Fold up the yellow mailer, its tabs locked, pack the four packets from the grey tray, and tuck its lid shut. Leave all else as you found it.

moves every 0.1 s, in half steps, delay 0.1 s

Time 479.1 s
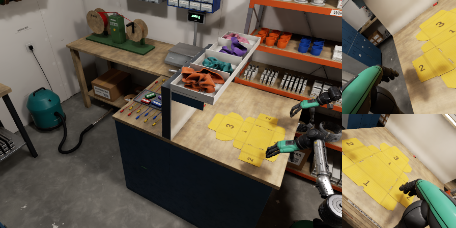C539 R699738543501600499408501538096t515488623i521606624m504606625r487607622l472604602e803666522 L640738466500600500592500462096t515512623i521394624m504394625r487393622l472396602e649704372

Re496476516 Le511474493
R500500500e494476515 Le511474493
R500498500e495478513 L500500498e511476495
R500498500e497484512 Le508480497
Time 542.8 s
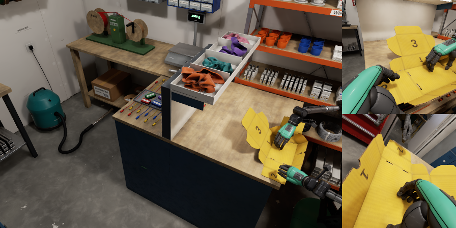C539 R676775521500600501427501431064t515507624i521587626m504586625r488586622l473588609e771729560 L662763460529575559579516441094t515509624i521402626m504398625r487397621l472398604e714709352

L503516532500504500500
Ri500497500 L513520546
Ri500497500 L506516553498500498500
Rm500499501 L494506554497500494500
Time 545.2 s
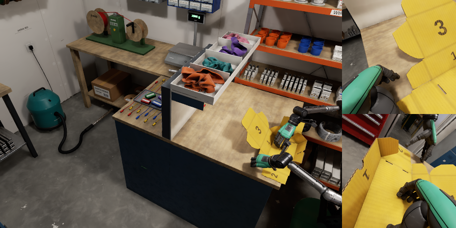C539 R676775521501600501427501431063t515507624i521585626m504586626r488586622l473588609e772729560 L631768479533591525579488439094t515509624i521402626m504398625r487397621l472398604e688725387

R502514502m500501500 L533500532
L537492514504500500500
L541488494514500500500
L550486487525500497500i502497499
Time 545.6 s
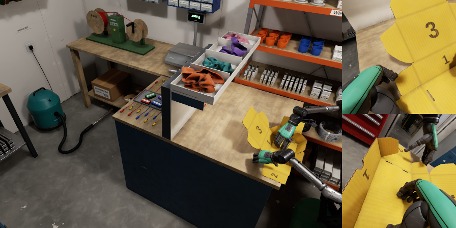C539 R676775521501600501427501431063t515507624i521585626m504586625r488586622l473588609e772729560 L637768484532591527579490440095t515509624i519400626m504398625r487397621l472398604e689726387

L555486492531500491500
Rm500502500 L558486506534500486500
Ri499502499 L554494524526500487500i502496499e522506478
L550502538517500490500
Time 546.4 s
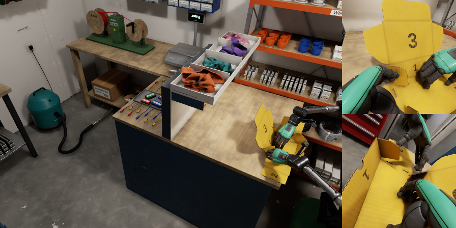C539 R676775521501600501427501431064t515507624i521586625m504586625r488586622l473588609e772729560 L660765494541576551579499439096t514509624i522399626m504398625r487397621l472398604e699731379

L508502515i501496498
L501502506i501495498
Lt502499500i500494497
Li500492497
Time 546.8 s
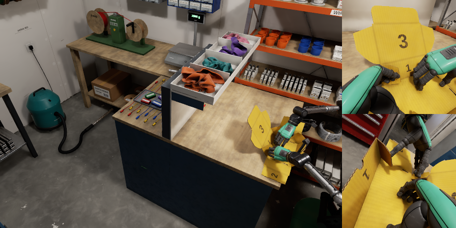C539 R676775521501600501427501431064t515507624i521586625m504586625r488586622l473588609e772729560 L661765496541576551579499438095t514509624i522400626m504398625r487397621l472398604e699732381

Ri499502501 Li500492496
Rm500501502 Li500492496
Li500492496
Ri500503500 Li500493496
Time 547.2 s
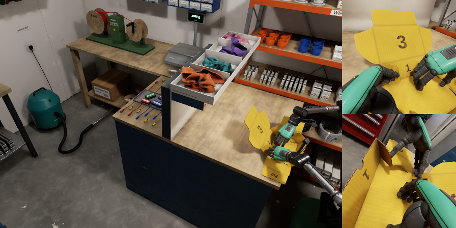C539 R676775521501600501427501431063t515507624i521585626m504586626r488586622l473588609e772729560 L661765496541576551579499438096t515508624i522396625m504398625r487397621l472398604e698732381

Li499493496
hold
Rm500501501 Li500495497
Li500495497
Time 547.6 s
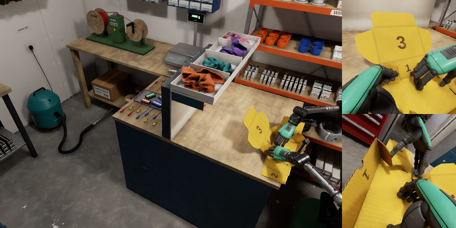C539 R676775521500600501427501431064t515507624i521586626m504586626r488586622l473588609e772729560 L661765496541576551579499438096t515508624i521393624m504398625r487397621l472398604e699732381

L495500493i500496497
Rm500502500 L484498480t501499500i500496497
L472494461500498500500t501498500i500496497
L460490443t500497500
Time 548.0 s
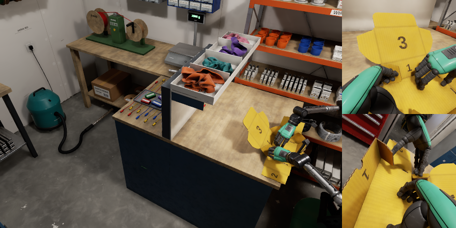C539 R676775521500600501427501431064t515507624i521587626m504586625r488586622l473588609e772729560 L659765493541576551579499439096t516507624i521393624m504398625r487397621l472398604e698729378

L456488439t500499501i501496498
Ri500501500 L465490452t499502500i500502501
L479494472t499503500i500504502
Rm500501501 L489498489
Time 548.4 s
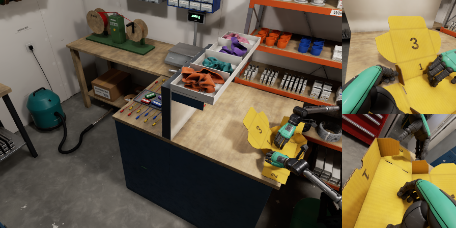C539 R676775521501600501427501432064t515507624i521587625m504586625r488586622l473588609e772729560 L652762482540576551579499439096t516507624i521394624m504398625r487397621l472398604e698724372

Ri500500499 Li500503501
hold
Rm499501501
Ri500500501 Le506510503
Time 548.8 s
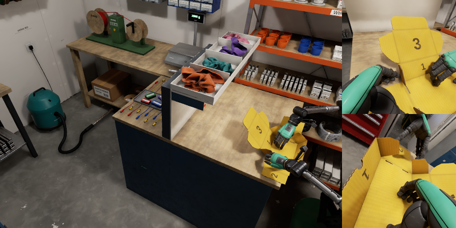C539 R676775521501600501427501432064t515507624i521587625m504586625r488586622l473588609e772729560 L651762481540576551579499439096t515509624i521398625m504398625r487397621l472398604e698724372

Ri500499501 L500500502e519530512
Le530548523
Le535554530
Le534554536
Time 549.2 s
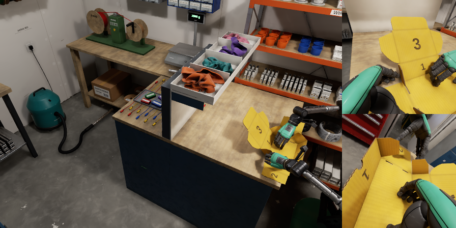C539 R676775521501600501427501431064t515507624i521587625m504586625r488586622l473588609e772729560 L651762481540576551579499439096t515509624i521398626m504398625r487397621l472398604e702729374

L500502502e536552540
Le535550546
L500500500498500504500t500496500i500503500m500504500r500505500l500503502e530538537
L505500492493504513500t500490500i500508500m500510500r500511500l500508504e519516512
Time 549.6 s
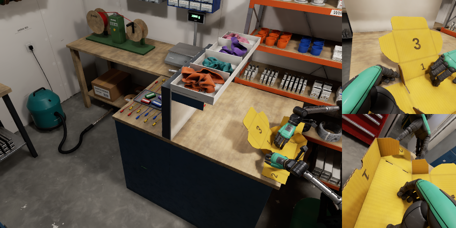C539 R676775521501600501427501431064t515507624i521586625m504586625r488586622l473588609e772729560 L651762481540576551579499439095t515508624i521398626m504398625r487397621l472398604e711742385

L510500483487510527500t500488500i500511500m500512500r500513500l501509504
Ri500498500 L515500471479518542500t500489500i500510500m500511500r500511500l501509504
L522500466474522554500t500495500i500503500m500505500l500503501
L526502463471524559500t500497500i500503500m500503500l500503501
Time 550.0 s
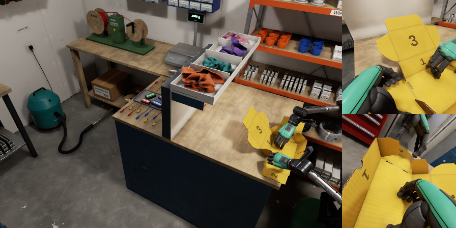C539 R676775521501600501427501431064t515507624i521586625m504586625r488586622l473588609e772729560 L653763476524589539573510432068t515494625i521411626m504412625r487412621l473409608e714740378

L526508461475522560500t500498500i500499500m499500500l500502500
Rm500503501 L527524459484522553500t500490500i500503500m500503500
L526542461499520544500t500499500i500502500m500501500
Ri501498501 L525558473517516532500t500494500i500503500m500503500
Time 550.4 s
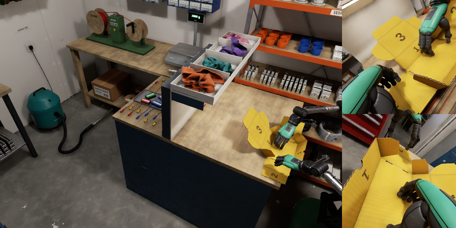C539 R676775521501600501427501431064t515507624i521586625m504586625r488586622l473588609e771729560 L657765468493597524555524420063t515490625i521412626m504414625r488413621l473415610e720735368

L519560488527508525500t500504500i500501500m500499500l499496499
L507548511528500519500m500499500l499495498
L495528528525494515500
L486506537521490512500l499496499
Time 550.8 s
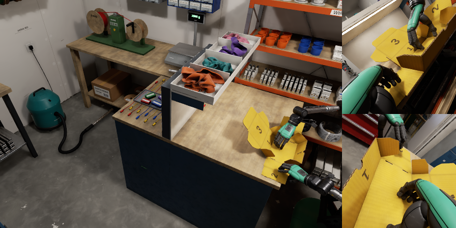C539 R676775521501600501427501432064t515507624i521586626m504586625r488586622l473588609e772729560 L660777467474587542543549424062t515491625i521414626m504414625r488413621l473413610e731733362

L484490535517490510500l499496499
L487476527512494505500
Ri500497500 L492464517504504500500l500499500
L496450516496516498500l500501500
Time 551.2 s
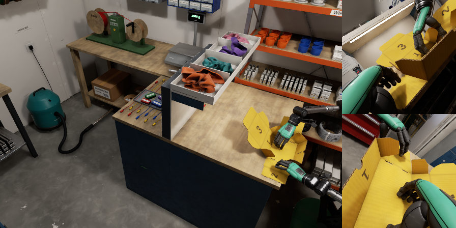C539 R676775521501600501427501432064t515507624i521586626m504586625r488586622l473588609e772729560 L658773473467581549543559432064t515493625i521414626m504414625r488413621l472410609e733738367

Rm499502501 L502446520490528495500e420454475
L507452529485540492500l500501500e390432476
L511458531483548492500t499496500e380426489
L511466531483552492500e400450511
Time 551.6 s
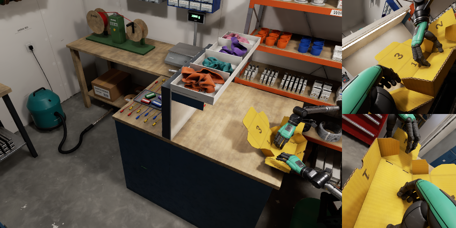C539 R676775521500600501427501432064t515507624i521586626m503586625r488586622l473588609e771729560 L660764478481586548528552419066t516495624i521414626m504414625r488413621l472411609e713726363

Ri501497499 L514470538483552494500t499495500e427488538
L519472546484552496500e441514558
Rm501502501 L524476555486546497500t498495500
Ri500501500 L527486563486530498500
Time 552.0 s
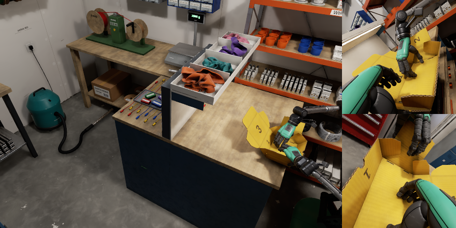C539 R676775521500600501427501432063t515507624i522583625m503587625r488586622l473588609e772729560 L663759485499591542501542409065t515494624i521414626m504414625r488413621l472411609e702725370

Ri499502501m502501501 L525492565486514500500
Ri499502501 L520500556488502499500t501493500
Ri500503501m502500501 L516502540492498499500t503490501
L508502521t503492501i500499500l500501500
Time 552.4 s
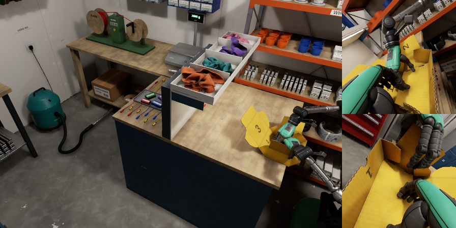C539 R676775522500600501427501432063t515507624i520584625m504587625r488586622l473588609e772729560 L669757497503595532489532406069t513498624i521414626m504414625r487413621l472411609e694729383

L503500508500498498500t503487501i500502500m500502500r500505500
Ri501503500m501500500 Lt503487501
Ri501504500 Ll500501500
Rm501499500
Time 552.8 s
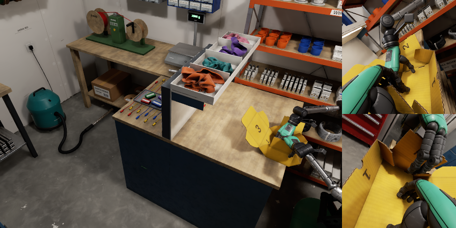C539 R676775522500600501427501432063t515507624i521584625m504587625r488586622l473588609e772729560 L670757498503595531489531406068t513499624i521416626m504416625r488418621l473412609e694730384

hold
Ri501505500 Ll500501500
hold
Rm500498501 Ll500501500
Ri501506500 Ll500501500
hold
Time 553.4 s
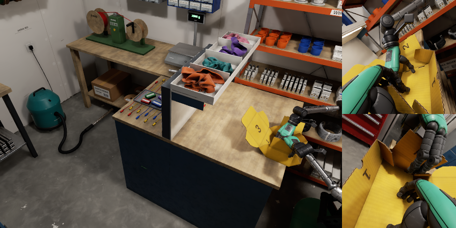C539 R676775522501600501427501432064t515507624i521585625m504587625r488586622l473588609e772729560 L670757498503595531489531406068t513499624i521416626m504416625r488418621l473414609e694730384

Ll499501500
hold
Ll500501500
Ll500502500
Ri500502500
Rt500498500i500504500m501501500r500502500l500501500 L496498500502500498500
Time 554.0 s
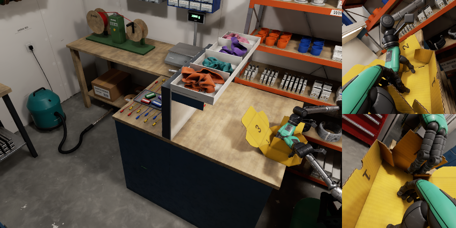C539 R676775522500600501427501432065t515507624i521588625m504586625r488586622l473588609e772729560 L670757498503595531489531406067t513498624i521416626m504416625r488418621l473417609e694730384

L487494489504502498500
Rm501502501r500502500l500501500 L475492469504502498500
Ri500503500m500501501 L464492442506496499500i500501500m500501500r500501500l500501500
Rm500501501 L458496421506488499500t501493500i500502500m500502500r500502500l500502500
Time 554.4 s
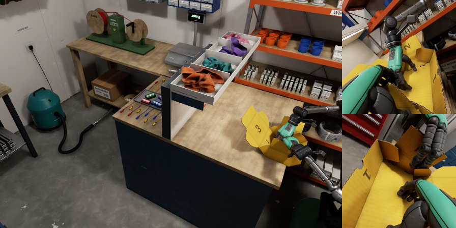C539 R676775522500600501427501432068t515506624i521589625m504587625r488588622l473590609e772729560 L667756494504594534489534407060t515490625i521416626m504416625r488418621l473417609e695728381

Ri500502500 L463504410502478498500t500503500i500498500m500498500r500495500l500498501
R502510500 L477504415494476499500l500496501
R502504500i500502500 L496494439484484500500
R502504500i500501500 L503492472l500497500
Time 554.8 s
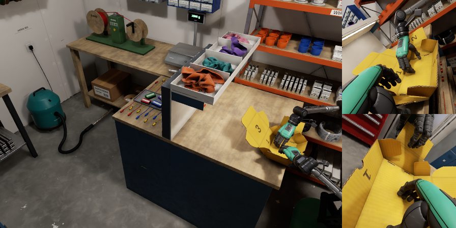C539 R676775522501600501427502432068t515505624i521590626m504587625r488588622l473590609e772729560 L661756475499595531503531405062t515491625i521415626m504414625r487414621l473414610e700716364

Rm500502501 L501496494494498499500
R502504502i500498500
Ri500498500
R500500500500500500500 Ll500499499
Ri500499500m500501500 Ll500500499
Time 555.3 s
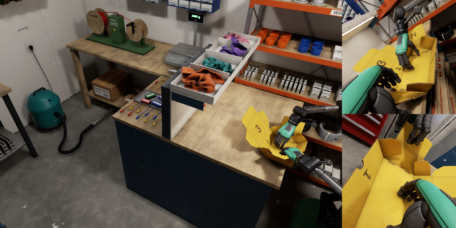C539 R676775522501600502427502432068t515505624i521589625m504588626r488588622l473590609e772729560 L661755474498596529504529404063t515492625i521415626m504414625r488414621l473412609e700714363

hold
hold
Ll499498499
R500496500 L502492496l499498499
R500474502502500498500m500499500 L510456485492500499500l499498499
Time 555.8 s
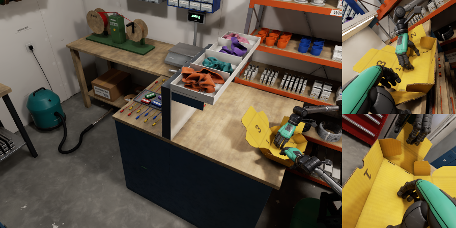C539 R676775522501600502427502432068t515505624i521588625m504589625r488588622l473590609e771729560 L661755474499596529504529404063t515492625i521415626m504414625r488414621l474416611e700714363

R498448502502500496500 L517418476484498498500l500498499
R496432504 L512400481486498498500l500498499
R495426506 L505404492494500499500l500498499
R495416508 L500426498l499497499
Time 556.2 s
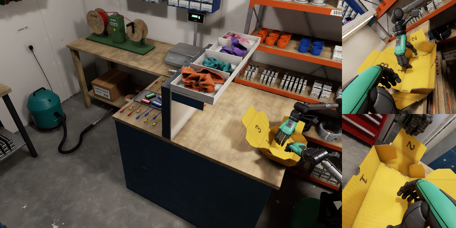C539 R675766522503600503427504432068t515505624i521588625m504588625r488588622l473590609e769726562 L663741470499598521505521402063t515492625i521415626m504414625r488414621l474418611e698704360

R497408510 L500450500
R501402512500502500500 L500474500
R506402519500506502500
R518422538497516508500
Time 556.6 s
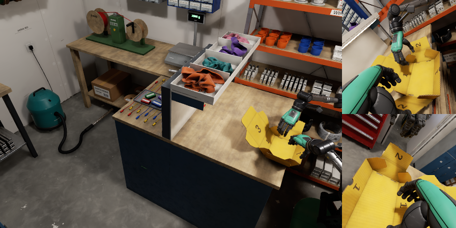C539 R675744525503600503426504432068t515505624i521588625m504588625r488588622l473590609e766718565 L663729470499598521505521402063t515492625i521415626m504414625r488414621l474418611e696702361

R528448561495530513500
R540478581492542517500
R546496595492552521500
R550504600491556523500
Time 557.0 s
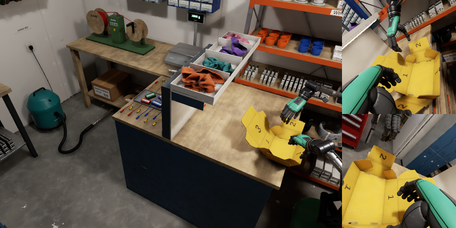C539 R680735536494600500415495448068t515505624i521588625m504588625r488588622l473590609e777718571 L663729469499598521505521402063t515492625i521415626m504414625r488414621l474418611e696702361

R550504600491556523500e626486522
R548504596491554523500
R543504589494550521500
R533504568496538516500
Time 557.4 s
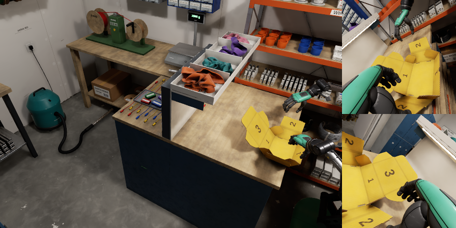C539 R691735560475597500404475492068t515505624i521588625m504588625r488588622l473590609e809714576 L663729470499598521505521402063t515492625i521415626m504414625r488414621l474418611e696702361

R521502545497524512500 L500500500
R510500521497512506500
R503500506
hold
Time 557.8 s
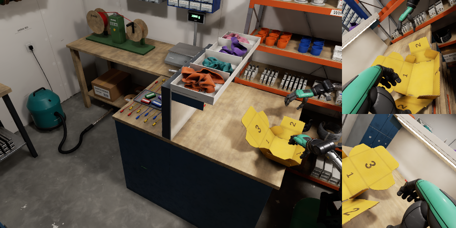C539 R694735568468595503406468508068t515505624i521588625m504588625r488588622l473590609e815711575 L663729470499598521505521402063t515492625i521415626m504414625r488414621l474418611e696702361

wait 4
L502498500
R500500500
hold
hold
L508502519500496500500
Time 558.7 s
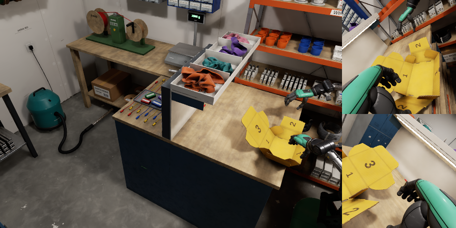C539 R694736568469595503405468508068t515505624i521588625m504588625r488588622l473590609e815711575 L663729470499598521505521402063t515492625i521415626m504414625r488414621l474418611e696702361

L518504540500490500500
L531508570500482500500
L540510591500476500500
L545510605500474500500
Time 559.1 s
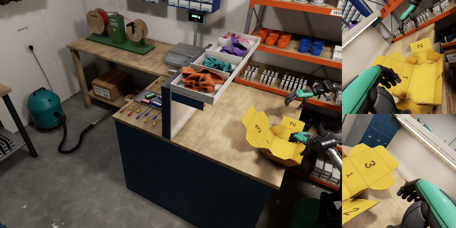C539 R694736568469595503405468508068t515505624i521588625m504588625r488588622l473590609e815711575 L667730478498598520512520403063t515492625i521415626m504414625r488414621l474418611e693708366

L549508610502474502500
L550508612502472502500
L549508610500472500500
L547510608500472500500
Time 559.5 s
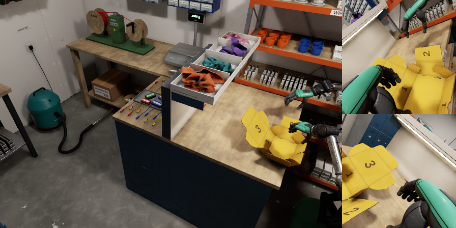C539 R694736568469595503405468508068t515505624i521588625m504588625r488588622l473590609e815711575 L678733503493598520533521408063t515492625i521415626m504414625r488414621l474418611e685726397

L545510601500474502500
L538508579502480502500
L526504553502486500500
L511502525
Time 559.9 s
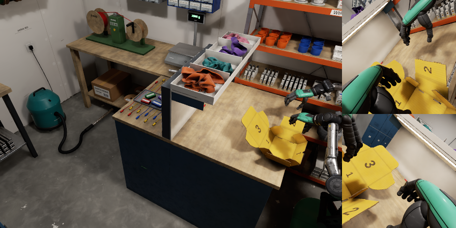C539 R694736568469595503405468508068t515505624i521588625m504588625r488588622l473590609e815711575 L686734522490598518548521415063t515492625i521415626m504414625r488414621l474418611e686731419

L503502506
hold
hold
hold
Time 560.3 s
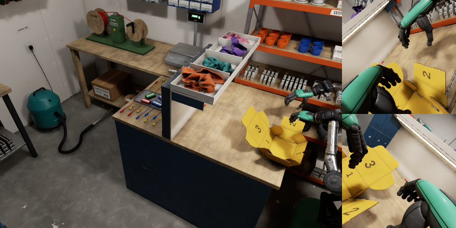C539 R694736568469595503405468508068t515505624i521588625m504588625r488588622l473590609e815711575 L687735524490598518549521416063t515492625i521415626m504414625r488414621l474418611e687731420

hold
B501499504
B502496514
B505492530
B508488545
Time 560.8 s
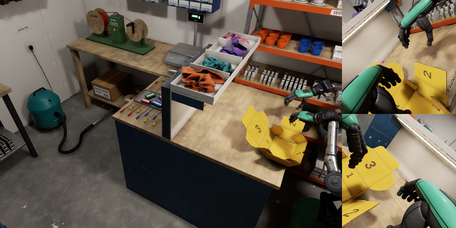C539 R692735567468595502405468505068t515505624i521588625m504588625r488588622l473590609e810711579 L686734522489598518552521417063t515492625i521415626m504414625r488414621l474418611e688731418

B510485557
B511483566
B513482571
B513481572
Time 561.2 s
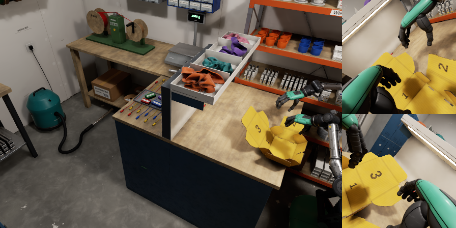C539 R676736560468595497406468491068t515505624i521588625m504588625r488588622l473590609e794711588 L677735516487598516563521426063t515492625i521415626m504414625r488414621l474418611e694731413

B512482569
B511484563
B510487554
B507489541
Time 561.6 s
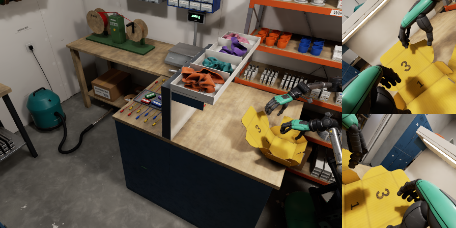C539 R654736546470595490410468470068t515505624i521588625m504588625r488588622l473590609e760711600 L665735502483598513578521442063t515492625i521415626m504414625r488414621l474418611e706731405

B504493526
hold
hold
hold
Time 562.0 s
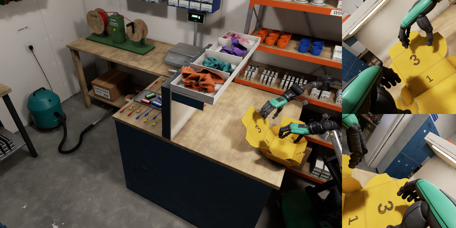C539 R649736540471595488412469465068t515505624i521588625m504588625r488588622l473590609e753711601 L662735498483598512582521447063t515492625i521415626m504414625r488414621l474418611e709731404

hold
hold
R498502502 L502500502t500501500i500499500m500501500r500501500l498491498
R493508505500498498500 L513500509t500497500i500503500m500505500r500505500l498496498
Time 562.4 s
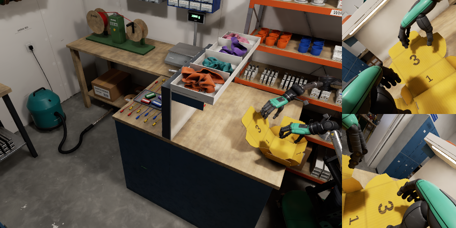C539 R649736540471595488412468465068t515505624i521588625m504588625r488588622l473590609e754711601 L663735498483598512582521447063t515492625i521415626m504414625r488414621l474418611e709731404

R487516509502498496500 L530500519l499498499
R476530518503496494500 L551500532m500505500r500505500l499500499
R467540525503494492500 L566502543t500497500i500504500m500505500r500505500l499498499
R463548528505492490500 L573502548498502500500t500497500i500504500m500505500r500505500l499497498
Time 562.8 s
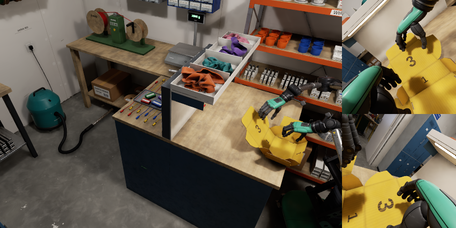C539 R645741543474596489412472462068t515505624i521588625m504588625r488588622l473590609e751714599 L671735503482598512582521447056t515489625i521417626m504420626r488419621l473418611e709734410

R461548528505490488500 L573502548t500496500i500504500m500505500r500505500l499494498
R459548528505490487500 L558502536t500496500i500506500m500505500r500505500l499492498
R459546528507488487500 L540500524t500496500i500506500m500505500r500505500
R461548524509486487500 L519500512t500495500i500507500m500505500r500505500
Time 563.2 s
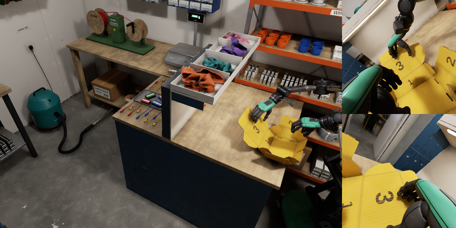C539 R637751549484598491413482455068t515505624i521588625m504588625r488588622l473590609e742718594 L684735511483598511582521446045t515485625i521424626m504427626r488426621l473413610e709736418

R463552522509486487500 Lt500495500i500507500m500505500r500505500
R468554521509488487500 L500500500t500495500i501507500m500505500r500505500
R472554517509488487500 Lt500494500i501507500m500505500r500505500
R478554514509488489500 Lt500495500i500507500m500505500r500504500
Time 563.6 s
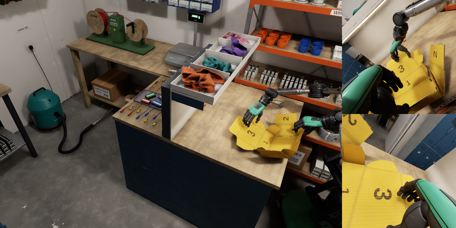C539 R630763554495600496417494445068t515505624i521588625m504588625r488588622l473590609e732720587 L686735512483598511582521446031t515479625i521433626m504433626r488433621l472410609e709736419

R483550510507490491500 Lt500494500i500507500m500506500r500505500
R489544507507492493500 Lt500494500i500507500m500506500r500504500
R492534503505494494500 Lt500494499i500507499m500506499r500505500
R496524502 Lt500494499i500508499m500506499r500505500
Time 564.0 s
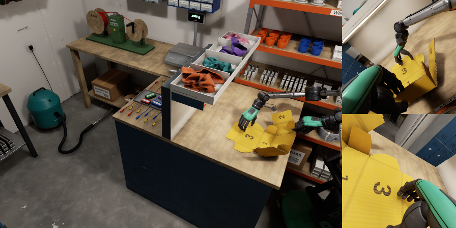C539 R627773556502600501421502439068t515505624i521588625m504588625r488588622l473590609e726721582 L686735512483598511582521446016t515472625i521442626m504440626r488438621l472410609e709736419

R498512500502498498500 Li500507500m500505500r500505500
R500506502 Lt500497500m500504500r500505500
Lt499497500m500504500r500505500
Lt499497500m500504500r500505500
